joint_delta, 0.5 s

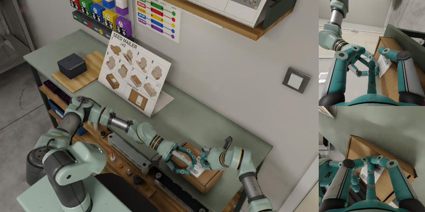R joints 66 33 -70 91 -111 71 -48, 561 -38 73, 13 63 -77, -16 -75 -64, 0, tips 0 -10 146, 6 2 145, -7 1 145. L joints 68 41 -96 104 -15 18 109, 476 -27 104, 13 -97 -21, -65 7 -76, 37, tips 0 26 147, 23 -13 146, -23 -14 146. Torso joints 329. Base. Camera -74 -349 1106, 52 46 -72, 67 -75 0

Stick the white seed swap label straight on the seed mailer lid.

R500498498497500502499500t500503498i497502500m505502499 L507513495526504486508504t500504500i504498500m496498500 B500500500
